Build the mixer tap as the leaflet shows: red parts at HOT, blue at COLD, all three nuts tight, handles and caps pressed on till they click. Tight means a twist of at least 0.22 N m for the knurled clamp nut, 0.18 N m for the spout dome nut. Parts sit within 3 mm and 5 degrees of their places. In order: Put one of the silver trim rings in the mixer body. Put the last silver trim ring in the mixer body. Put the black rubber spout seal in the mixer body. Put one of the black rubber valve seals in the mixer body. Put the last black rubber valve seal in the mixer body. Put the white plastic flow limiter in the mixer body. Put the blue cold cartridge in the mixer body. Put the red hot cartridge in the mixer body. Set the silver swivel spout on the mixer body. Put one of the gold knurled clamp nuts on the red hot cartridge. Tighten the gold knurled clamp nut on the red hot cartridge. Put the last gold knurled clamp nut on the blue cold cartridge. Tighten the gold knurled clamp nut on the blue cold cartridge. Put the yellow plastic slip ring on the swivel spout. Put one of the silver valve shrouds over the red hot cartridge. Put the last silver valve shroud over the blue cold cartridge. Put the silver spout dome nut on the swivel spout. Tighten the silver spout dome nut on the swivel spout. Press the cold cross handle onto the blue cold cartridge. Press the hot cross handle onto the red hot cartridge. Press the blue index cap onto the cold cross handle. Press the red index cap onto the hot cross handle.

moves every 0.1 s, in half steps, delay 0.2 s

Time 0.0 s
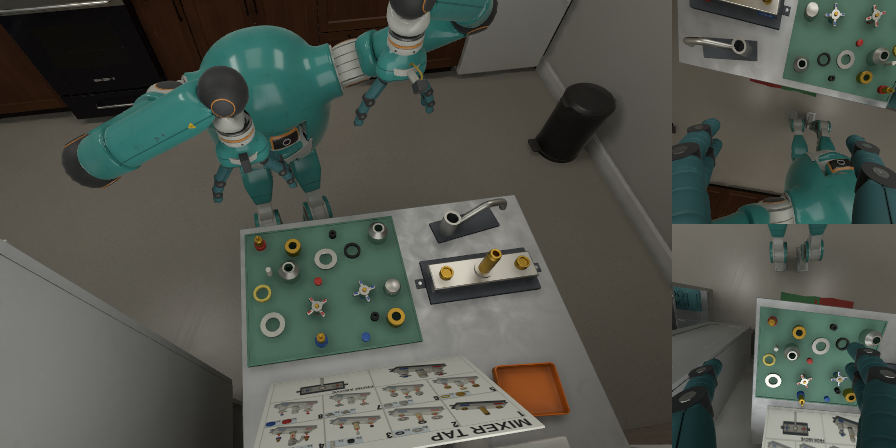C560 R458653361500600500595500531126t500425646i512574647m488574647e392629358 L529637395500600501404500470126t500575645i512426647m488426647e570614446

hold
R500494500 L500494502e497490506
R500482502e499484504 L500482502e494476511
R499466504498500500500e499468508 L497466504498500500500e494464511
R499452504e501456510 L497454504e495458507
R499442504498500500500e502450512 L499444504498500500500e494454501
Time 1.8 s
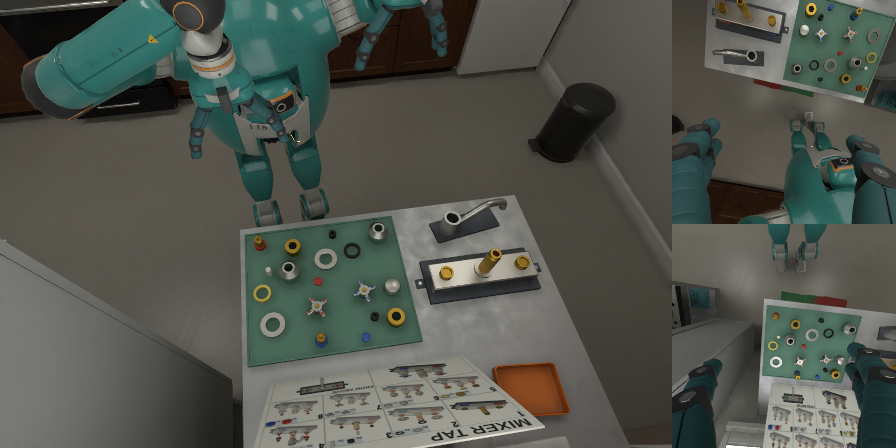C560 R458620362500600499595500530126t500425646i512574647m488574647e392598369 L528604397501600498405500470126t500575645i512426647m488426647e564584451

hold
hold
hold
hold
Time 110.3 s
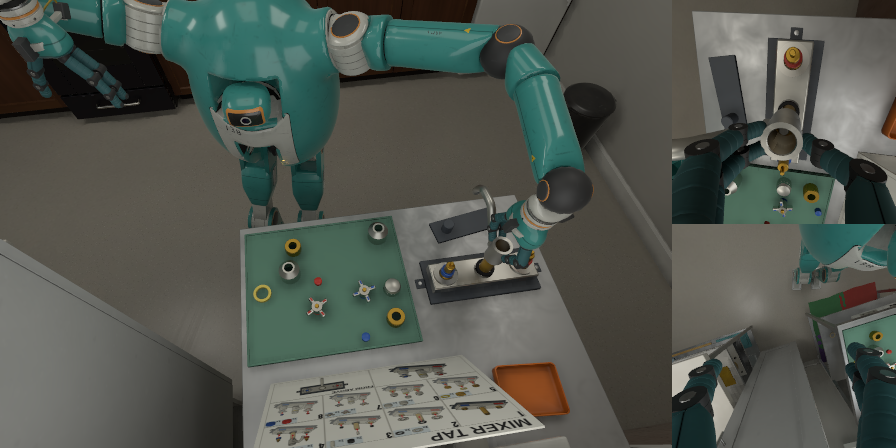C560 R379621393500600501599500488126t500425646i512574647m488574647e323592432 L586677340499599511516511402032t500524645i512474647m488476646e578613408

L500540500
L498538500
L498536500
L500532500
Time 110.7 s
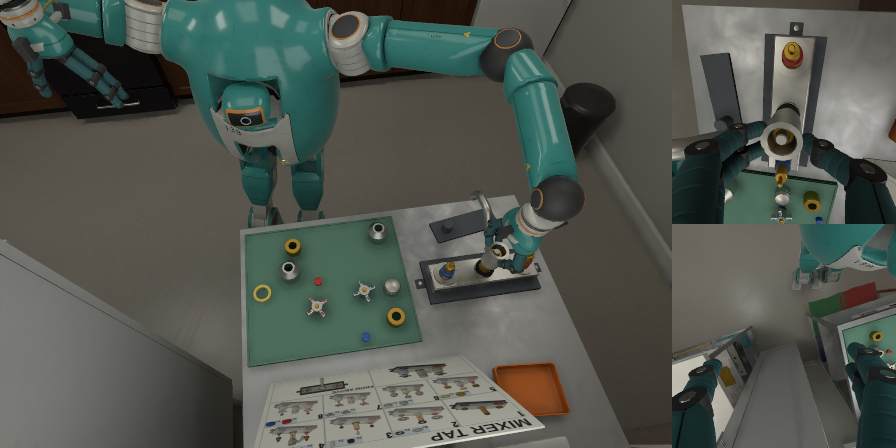C560 R379621393500600501599500488126t500425646i512574647m488574647e323592432 L586684340499599511516511402032t500524645i512475647m488476646e578614407

L500524500
L500514500
hold
hold
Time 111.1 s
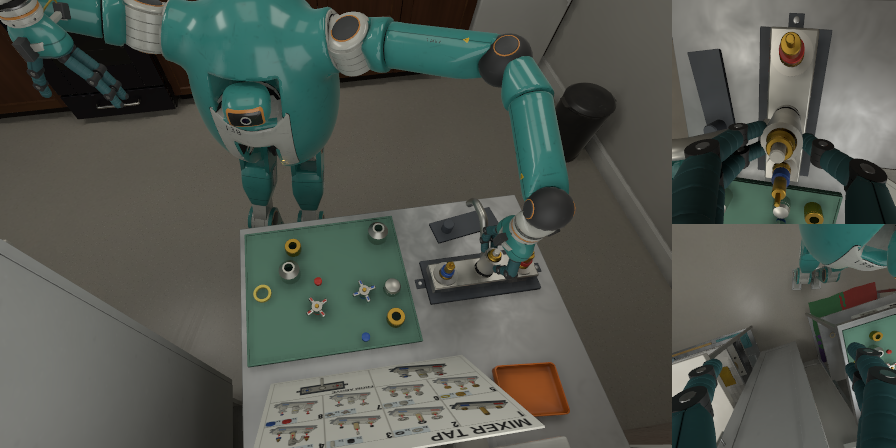C560 R379621393500600501599500488126t500425646i512574647m488574647e323592432 L586690340499599511516511402032t500524645i512474647m488476646e578616406

hold
L500500500t500478492i500521493m500519494
Lt500492498i500507498m500507498
Lt500501500i500499500m500499500
Lt500502500i500498500m500498500
Lt500503500i500497500m500497500
Lt500504500i500497500m500496500
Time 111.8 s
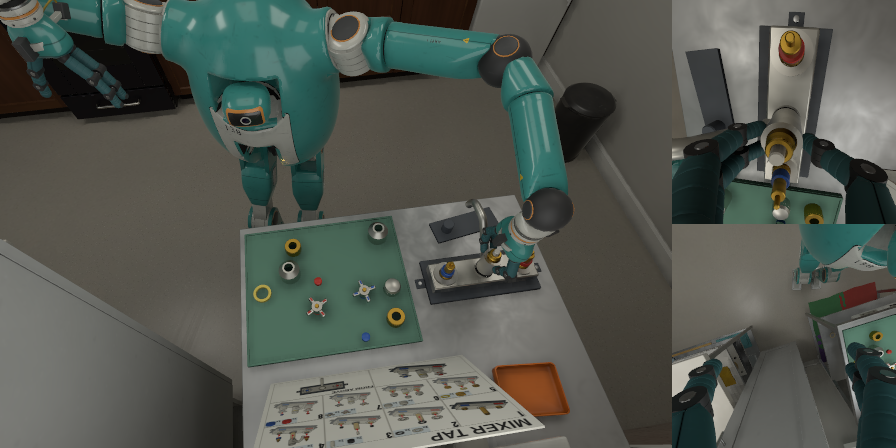C560 R379621393500600501599500488126t500425646i512574647m488574647e323592432 L586691340499599511516511402035t500526645i512473647m488474646e578616406

L500500500t500506500i500496500m500495500
hold
Li500498500
Lt500501501m500499500
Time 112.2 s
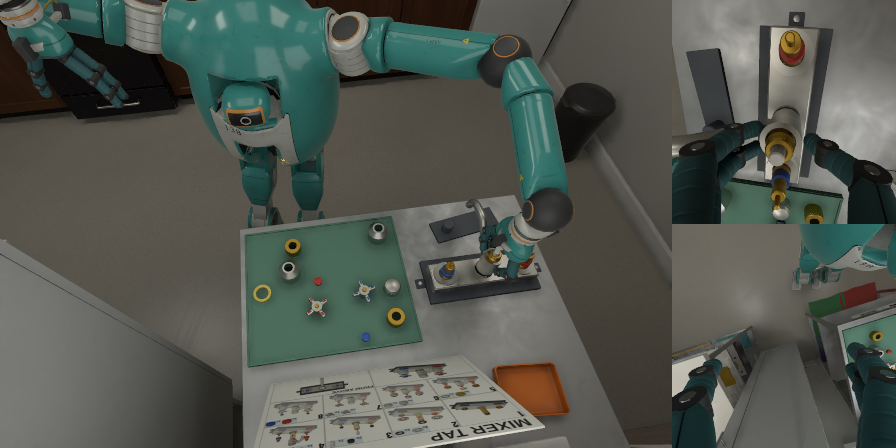C560 R379621393500600501599500488126t500425646i512574647m488574647e323592432 L586691340499599511516511402043t500530645i512470647m488470647e578616406

L500496500
L498478500
L492458497
L470454483498500500500
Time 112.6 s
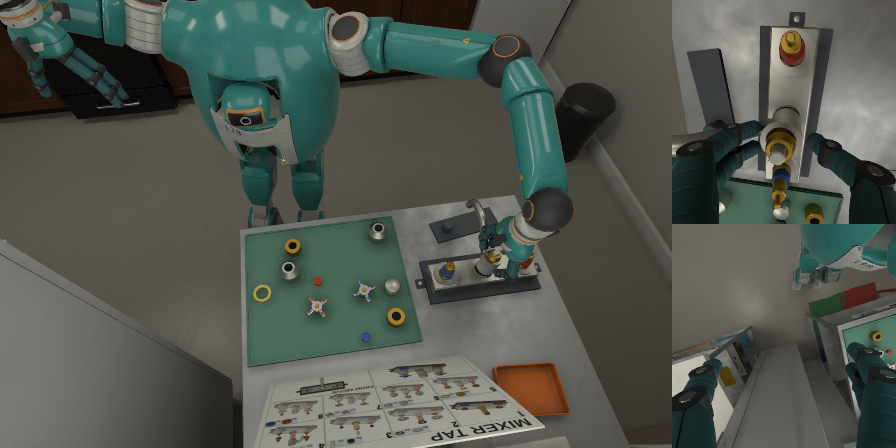C560 R379621393500600501599500488126t500425646i512574647m488574647e323592432 L586690340499599511516511402048t500533646i512468647m488468647e578616406

L444464470496500499500
L423484460496500499500e482492469
L414500455
L412514455496500499500
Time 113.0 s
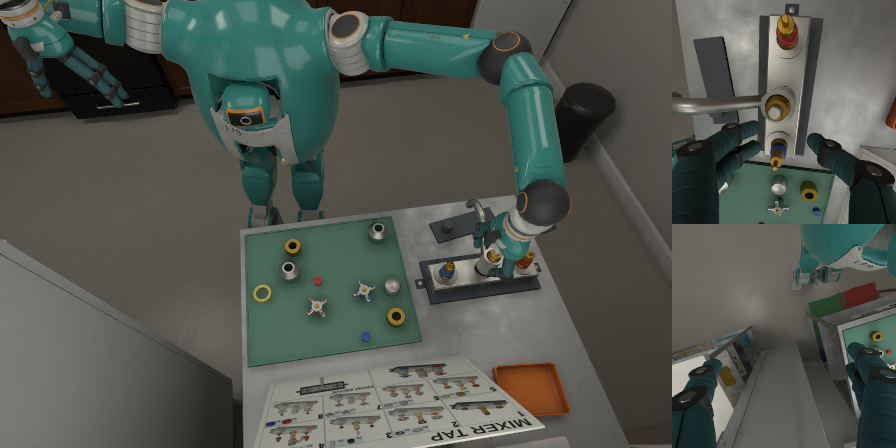C560 R379621393500600501599500488126t500425646i512574647m488574647e323592432 L578682335499600509517509402048t500533646i512468647m488468647e577614405

L414524455496500499500
L417532458496500501500
L419540458496500501500
L423544460496500499500
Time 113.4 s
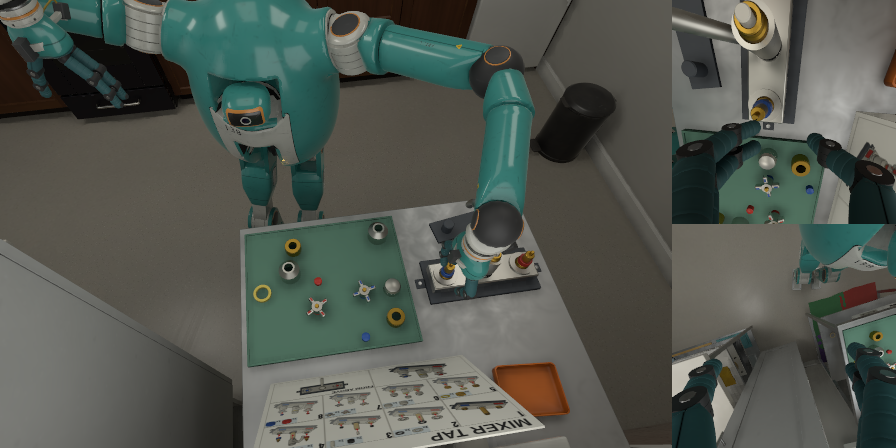C560 R379621393500600501599500488126t500425646i512574647m488574647e323592432 L559685326500600507516507402048t500533646i512468647m488468647e572615396

L423546460494500499500
L429548461
L434548466496500501500
L453542475e468516469
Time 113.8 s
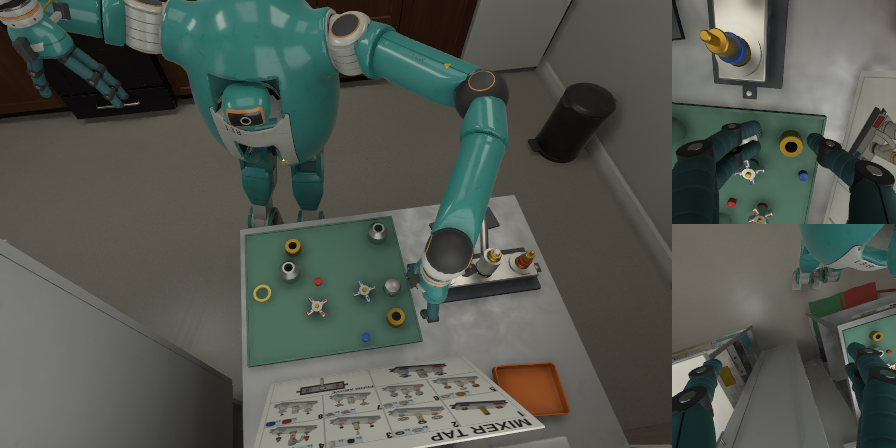C560 R379621393500600501599500488126t500425646i512574647m488574647e323592432 L542695317500600504517503401048t500533646i512468647m488468647e564620386

L472532484496500499500
L487516492
hold
hold
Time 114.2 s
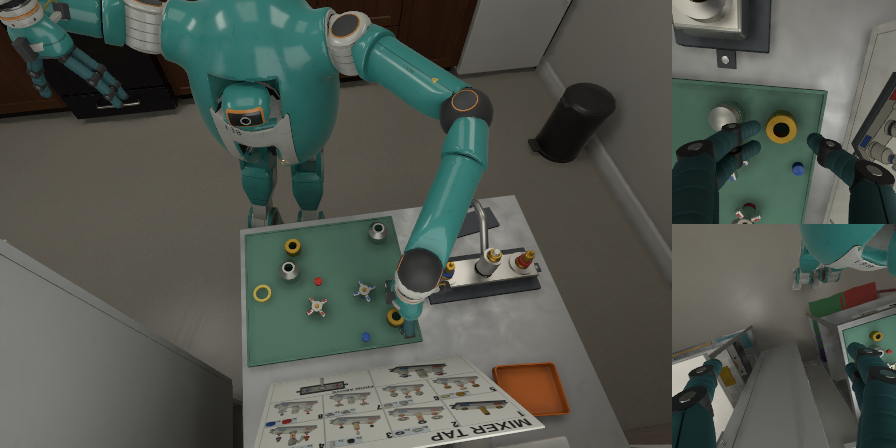C560 R379621393500600501599500488126t500425646i512574647m488574647e323592432 L533703312500600501517501401048t500533646i512468647m488468647e557624379

hold
hold
L500514500t500499500i500501500m500501500
L500526502
L502530502
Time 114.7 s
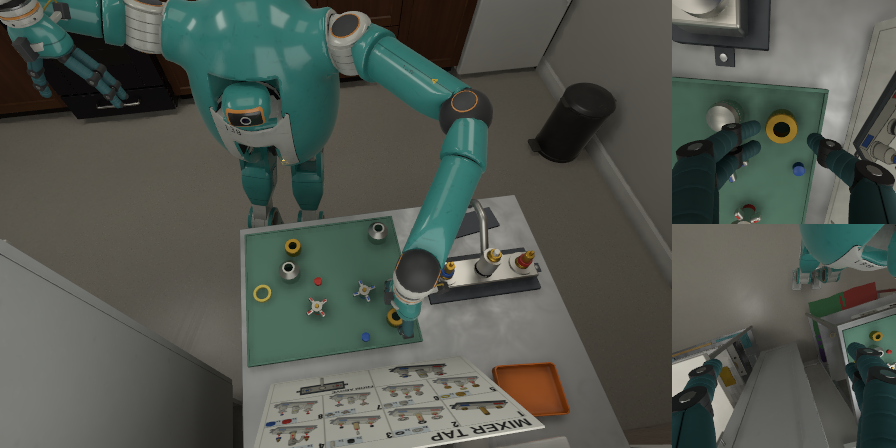C560 R379621393500600501599500488126t500425646i512574647m488574647e323592432 L533704312500600501517501401048t500533646i512468647m488468647e557624379

L500524500
L500520500
L500514500
hold
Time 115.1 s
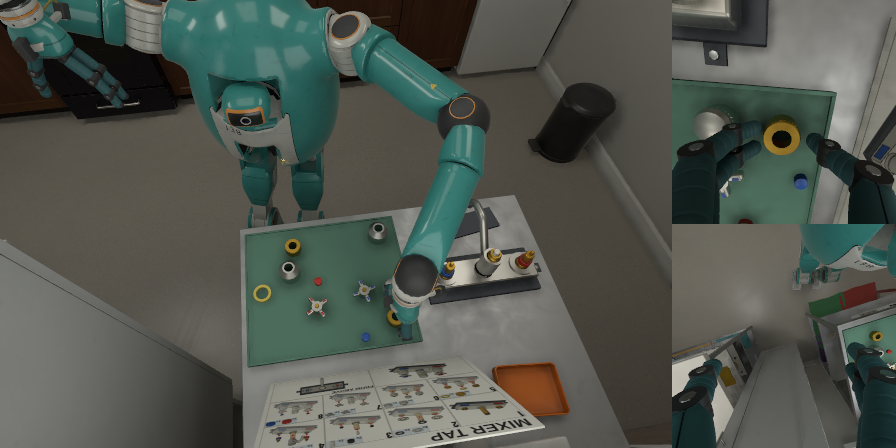C560 R379621393500600501599500488126t500425646i512574647m488574647e323592432 L533710312500600501517501401046t500532646i512468647m488469647e557627379

L500502500
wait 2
Lt500491500i500509500m500508500
Lt500487500i500513500m500512500
Lm500512500
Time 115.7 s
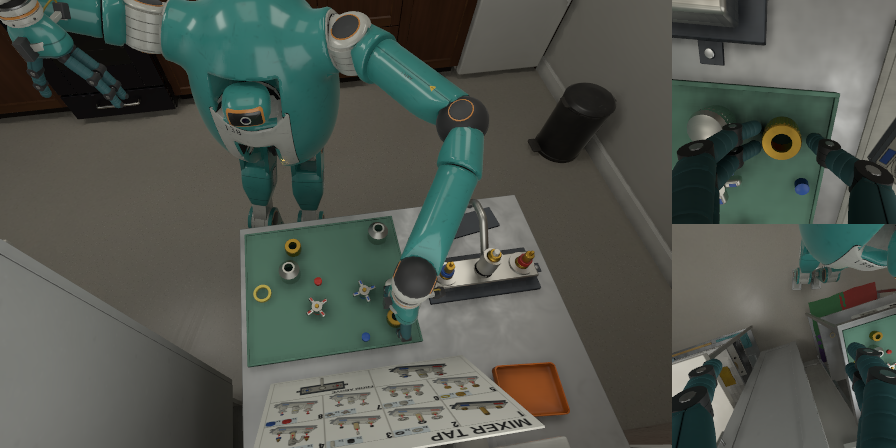C560 R379621393500600501599500488126t500425646i512574647m488574647e323592432 L533711312500600501517501401046t500532646i512469647m488469647e557628378

Lt500497499i500503499m500502500
Lt500486493i500511495m500510496
Lt500474487i500520491m500518492
Lt500469485i500524491m500523491
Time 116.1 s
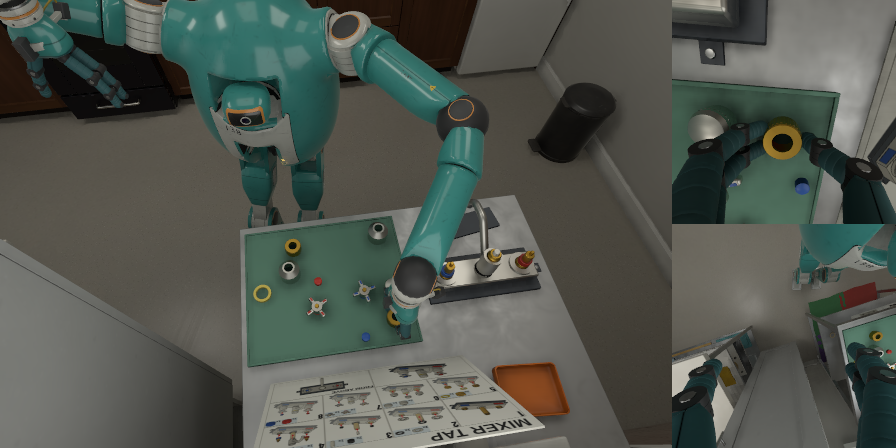C560 R379621393500600501599500488126t500425646i512574647m488574647e323592432 L533711312500600501517501401033t500525647i512475648m488475647e557628378

Lt500471486
L500494500t500470486i500525491m500524491
L500488500
L508476503500494500500
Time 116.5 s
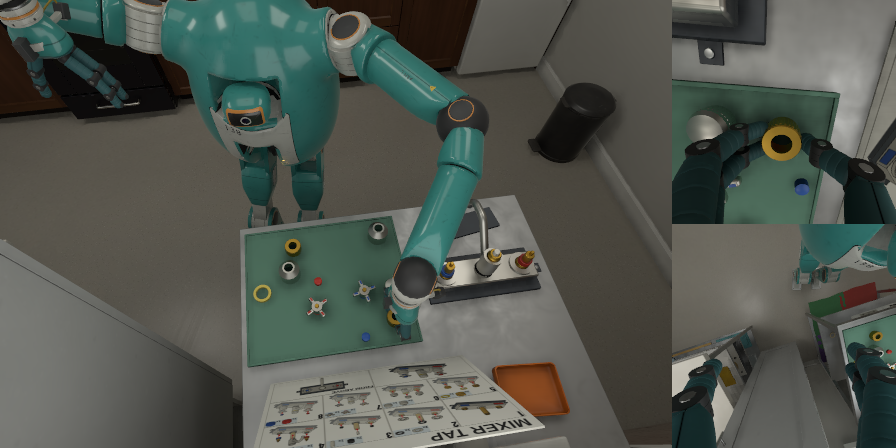C560 R379621393500600501599500488126t500425646i512574647m488574647e323592432 L533711312500600501517501401030t500523644i512476646m488476646e557628378

L523464509500482500500
L545454521500464500500
L568448530500444500500
L584444537502432500500
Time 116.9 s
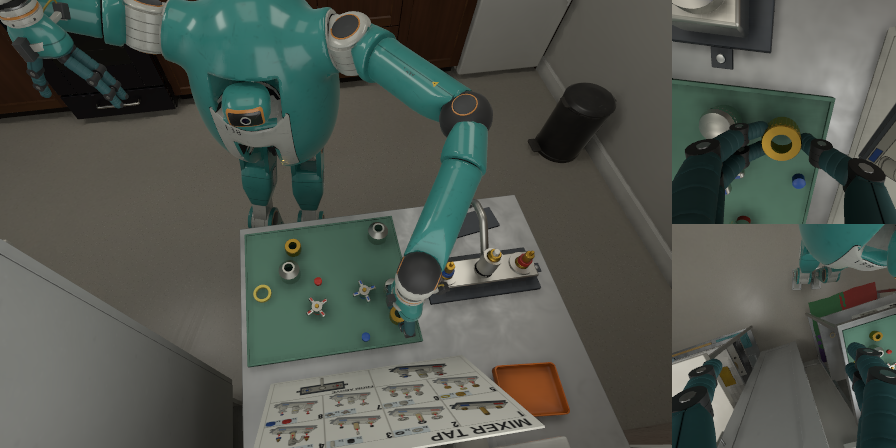C560 R379621393500600501599500488126t500425646i512574647m488574647e323592432 L535706313500600501522501403030t500523644i512476646m488476646e559625380

L590444537502428500500
L588446537500428500500
L588444537500426500500
L588442537500426500500
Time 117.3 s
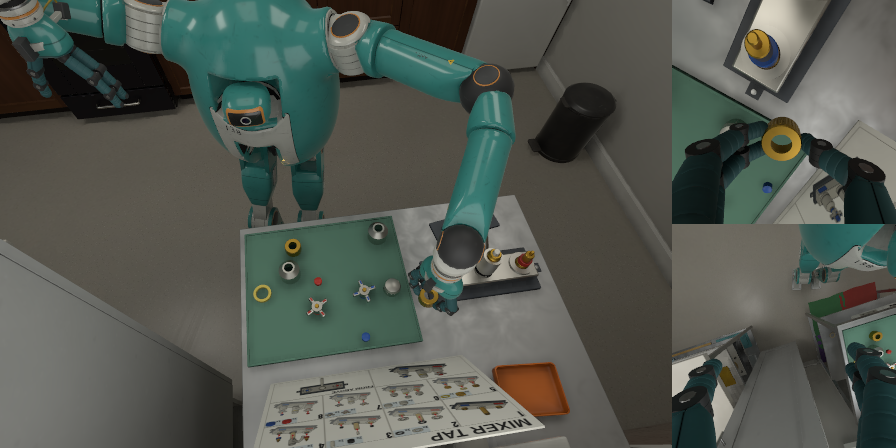C560 R379621393500600501599500488126t500425646i512574647m488574647e323592432 L552695320500600501564501423030t500523644i512476646m488476646e568618391

L590444537500426500500
L590446537500428500500
L590448537502428500500
L593464538502426500500
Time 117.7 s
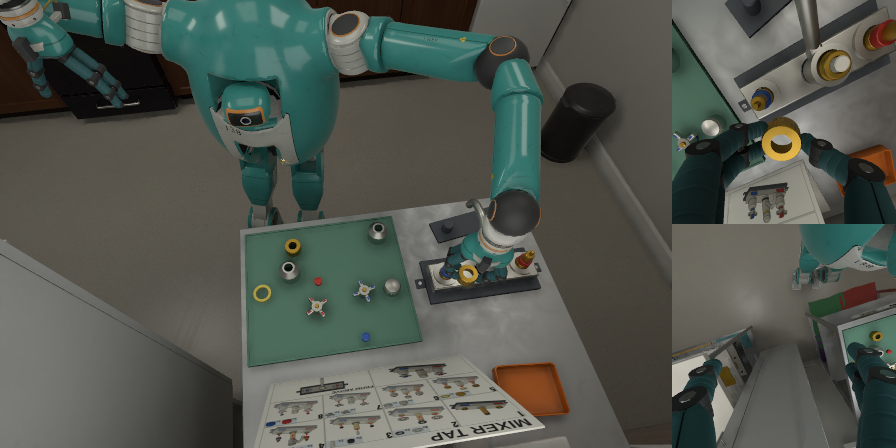C560 R379621393500600501599500488126t500425646i512574647m488574647e323592432 L571682328500600500595500468030t500523644i512476646m488476646e575613402

L595490538500428500500
L597514541500428498500
L593528538500430498500
L578534532500442498500
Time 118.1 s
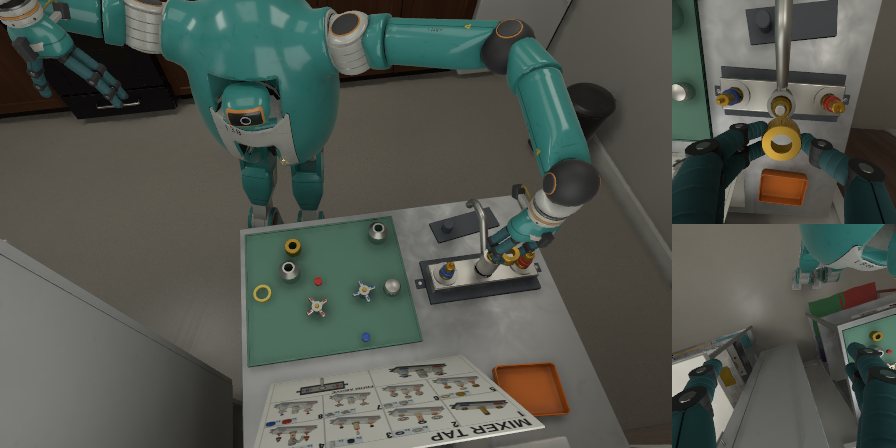C560 R379621393500600501599500488126t500425646i512574647m488574647e323592432 L591675336500600500598500522030t500523644i512476646m488476646e579611410

L551534522500460500500
L529526512500478500500
L512512504
hold
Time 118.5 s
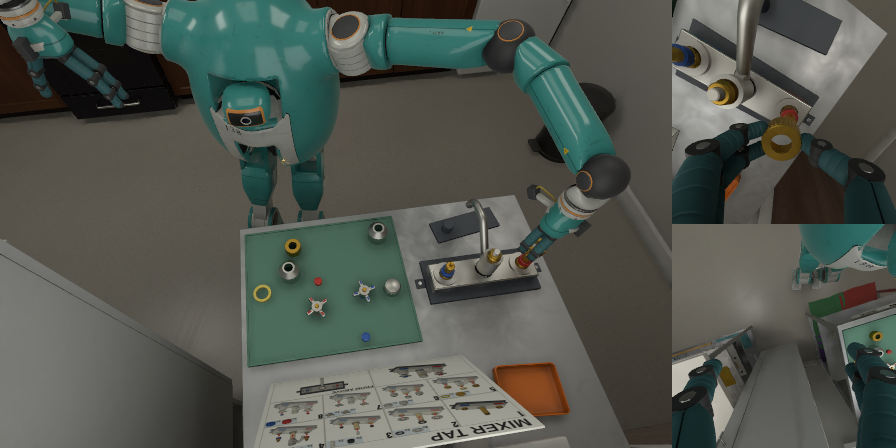C560 R379621393500600501599500488126t500425646i512574647m488574647e323592432 L607682343501600501579499561030t500523644i512476646m488476646e580613412

hold
L498504502496478499500
L499510504494454501500
L499516504496442501500
